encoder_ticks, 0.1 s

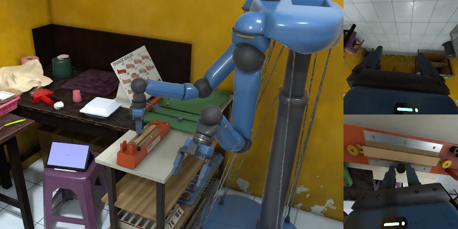R joints -33 37 68 0 -105 24, 553 96 95, 1 0 -100, -16 99 0, 31. L joints 66 -7 145 0 -104 0, 227 544 198, 23 52 -82, -91 41 0, 94. Torso joints 620. Base. Camera 44 1523 932, 21 -87 -45, -97 -25 2
1667,2474,2823,2044,849,2326,31,2798,1972,3698,2049,865,2050,94,620,0,0,2048

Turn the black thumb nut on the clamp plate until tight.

1668,2473,2824,2046,851,2019,31,2798,1972,3698,2049,865,2050,94,620,0,0,2048
